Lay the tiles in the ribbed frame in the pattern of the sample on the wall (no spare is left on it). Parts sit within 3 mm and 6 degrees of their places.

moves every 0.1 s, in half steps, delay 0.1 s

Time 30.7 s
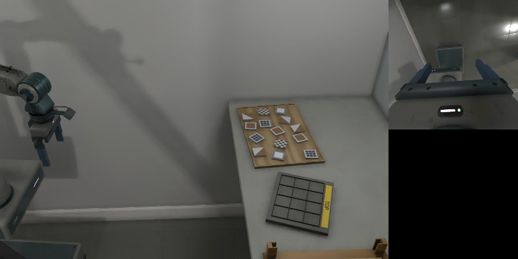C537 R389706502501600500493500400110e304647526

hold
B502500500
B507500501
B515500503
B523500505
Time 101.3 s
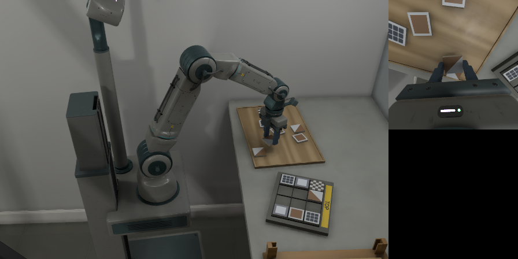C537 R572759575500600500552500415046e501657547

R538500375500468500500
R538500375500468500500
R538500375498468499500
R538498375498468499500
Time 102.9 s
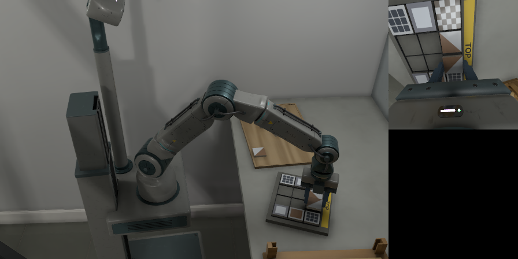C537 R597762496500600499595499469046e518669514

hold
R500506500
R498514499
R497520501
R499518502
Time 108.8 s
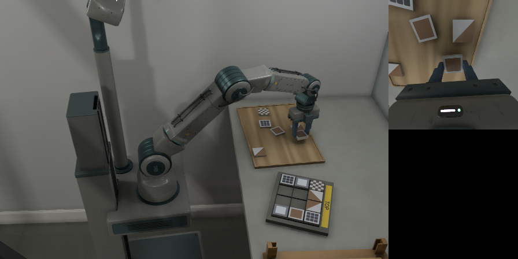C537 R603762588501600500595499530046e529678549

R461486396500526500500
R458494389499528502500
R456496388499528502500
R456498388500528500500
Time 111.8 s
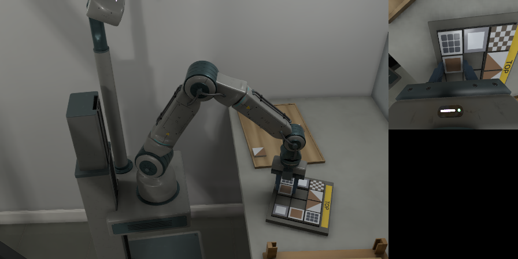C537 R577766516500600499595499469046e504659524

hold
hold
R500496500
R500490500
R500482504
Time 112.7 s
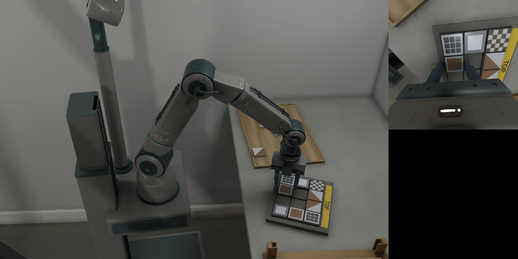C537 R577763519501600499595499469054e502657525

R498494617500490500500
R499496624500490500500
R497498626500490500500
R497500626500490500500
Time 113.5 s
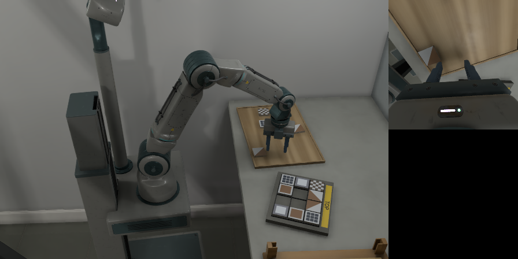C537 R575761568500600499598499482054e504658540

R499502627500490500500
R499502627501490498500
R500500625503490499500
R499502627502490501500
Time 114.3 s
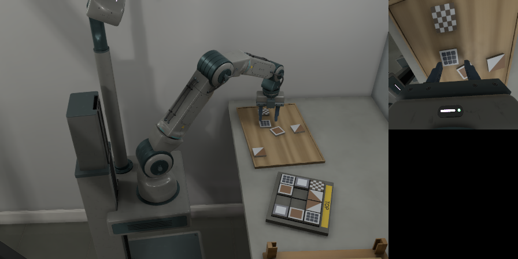C537 R574762619500600499600500495054e516670562

R500512592501492498500
R499508566
R500504538502498501500
R501502517
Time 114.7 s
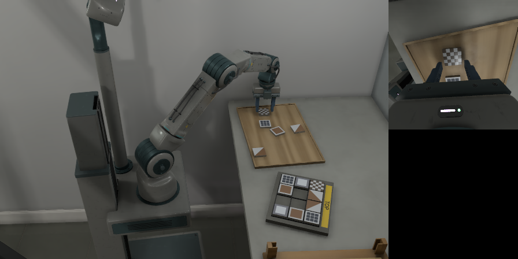C537 R573765638501600499600499501054e519678574

hold
hold
hold
hold
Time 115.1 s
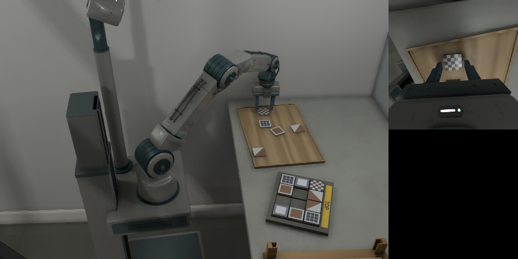C537 R573765640500600500600500501054e520680575

R500508500
R498518499
R498522499
R501516498
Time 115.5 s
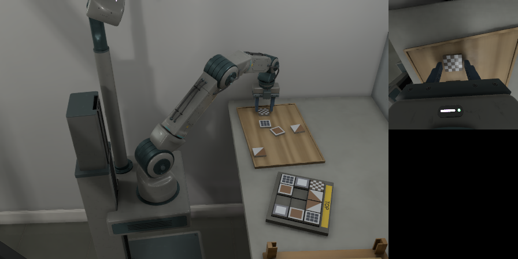C537 R573767640500600500600500501054e520680575

hold
hold
hold
R500500500500500500488
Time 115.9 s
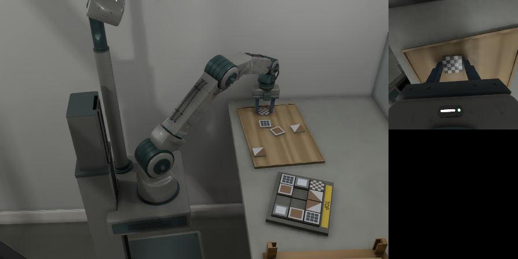C537 R573769640500600500600500501054e521681576

hold
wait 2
R498498499
R498488499
R498476499
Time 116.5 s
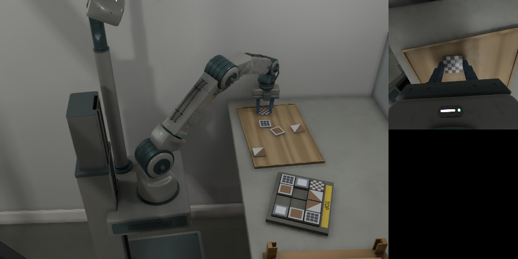C537 R573769640500600500600500501046e521681576

R501466491
R501464475
R499466441500504500500
R497474406500508500500
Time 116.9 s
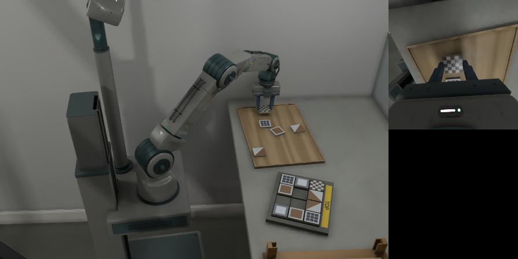C537 R573763638500600500600500501046e519678573

R496482377500510500500
R497490364500508500500
R498494360499510502500
R497498361499510502500
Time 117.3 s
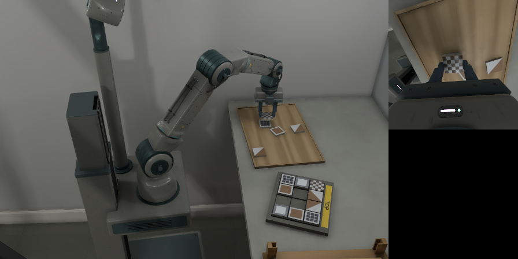C537 R573759616501600500600499495046e514667560

R497498361497510501500
R497498361498510499500
R498498360500510500500
R497500361500510500500
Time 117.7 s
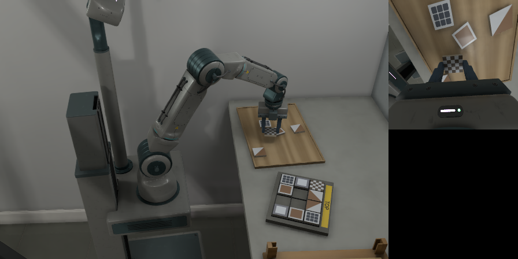C537 R573759587501600500599499488046e506660547

R497500361499510502500
R497498361500510500500
R497498361500510500500
R497500361498510499500
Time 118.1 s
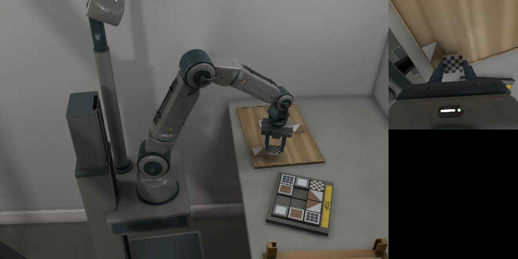C537 R573759559500600500598500481046e500656537

R497502364497508501500
R497506364499508502500
R497510364500510500500
R498512370500510500500
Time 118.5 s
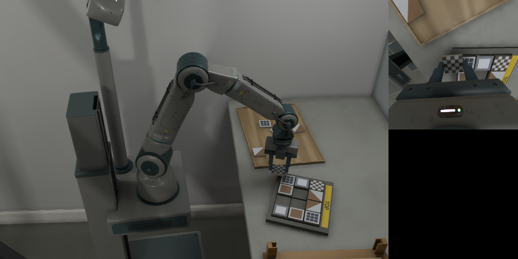C537 R573759531500600499597500476046e498655529

R499512388498508499500
R498510412498506499500
R497506444
R500500469500502500500
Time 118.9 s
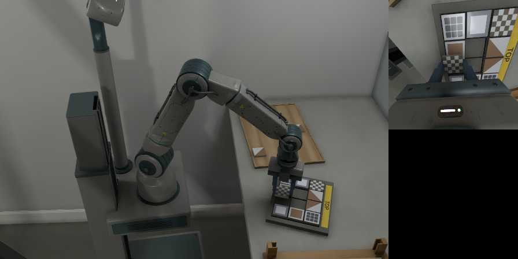C537 R573762508501600499595499470046e499657522

hold
R501500498
hold
hold
hold
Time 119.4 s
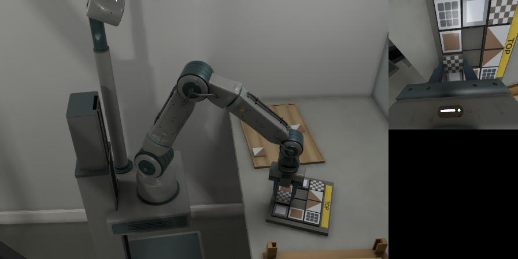C537 R573762504501600499595499469046e500657521

hold
R500506500
R500514500
R498520499
R500518500
R500512500
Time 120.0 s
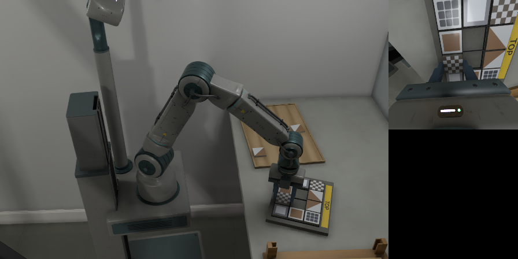C537 R573765504501600499595499469046e501658521

R500508500
hold
hold
hold
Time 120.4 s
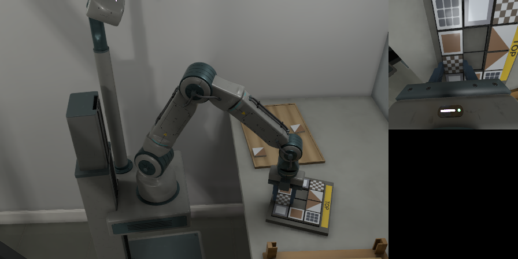C537 R573766504500600499595499469046e502658520

R500502500500500500510
R500502500500500500508
hold
hold
R500496500
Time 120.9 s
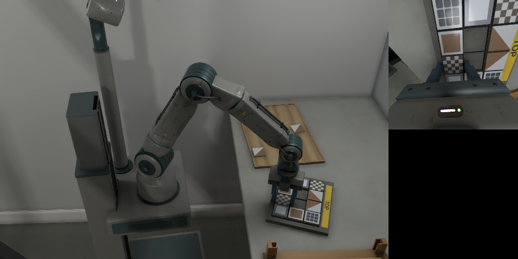C537 R573767504500600499595499469054e502658520

R500490500
R500482504
R499478513500498500500
R494480536500494500500
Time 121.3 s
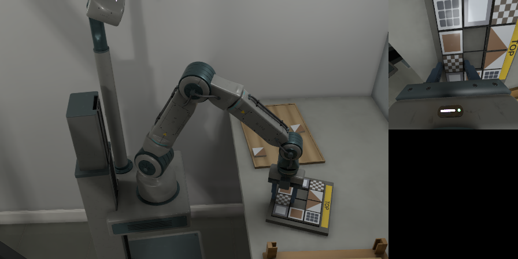C537 R573764504501600499595499469054e501658521

R489484566500488500500
R485488592500484500500
R481494606500480500500
R479498614500480500500
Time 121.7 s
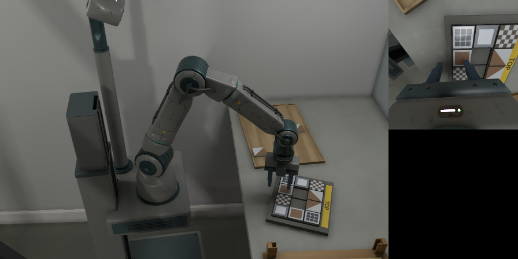C537 R570761519501600499597499477054e497655525

R479498617500480500500
R481500618500480500500
R481506618500480500500
R480510615502480501500
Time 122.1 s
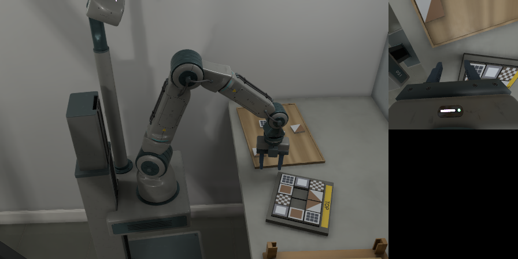C537 R566761542501600499600499492054e493653532

R482514613502480501500
R483516603500480500500
R485516585500484500500
R489510559502490501500
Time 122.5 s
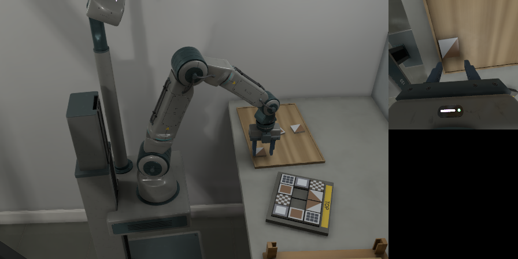C537 R562764565501600499600499506054e495654537

R495504535502494501500
R499500516
hold
R500500500
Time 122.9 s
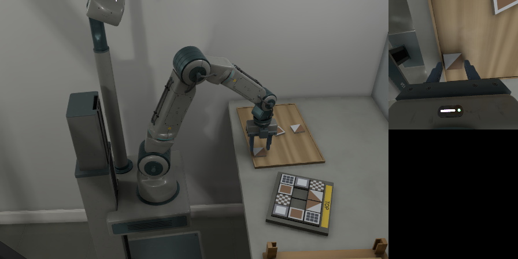C537 R560765571500600500600500509054e496655540

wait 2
R500510500
R500518500
R500520500
R500512500
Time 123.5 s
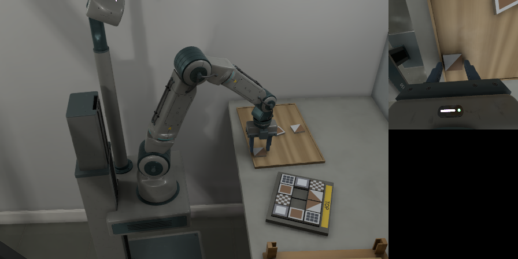C537 R560767571500600500600500509054e498655540

R500506500
hold
hold
hold
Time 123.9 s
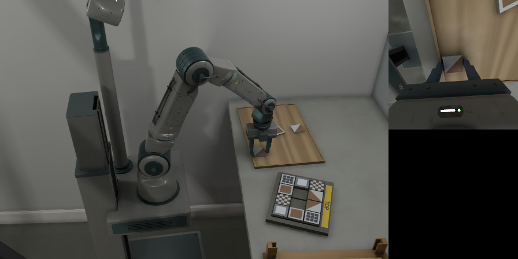C537 R560769571500600500600500509054e499656540

R500500500500500500488
hold
hold
hold
R500494500
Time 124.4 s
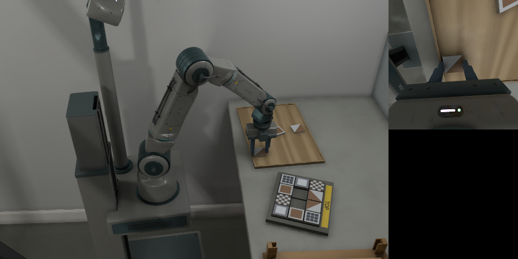C537 R560769571500600500600500509046e499656540

R500482500
R503470495
R507462485500502500500
R517464461500508500500
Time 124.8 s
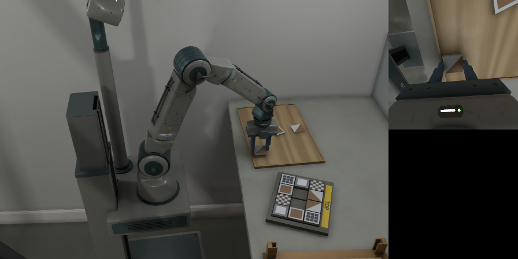C537 R561765571500600500600500509046e497655540

R532470430500514500500
R547478402500520500500
R554488383500524500500
R558496376498524499500
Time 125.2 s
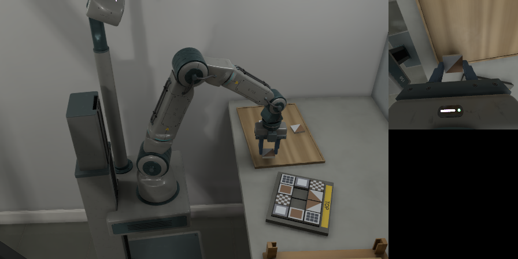C537 R568759556500600500600500499046e495654536

R557504373498524499500
R558508376500524500500
R557512378500526500500
R551512391498524499500
